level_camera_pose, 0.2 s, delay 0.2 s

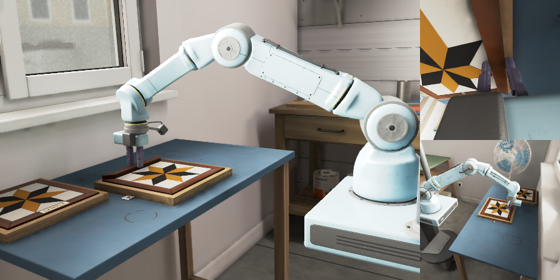R -221 321 1186, -2 100 -1, -83 -1 56, 24. Camera 1146, -1 22 98, 100 4 0
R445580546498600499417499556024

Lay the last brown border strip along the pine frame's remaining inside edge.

R445582547499600500417499556035
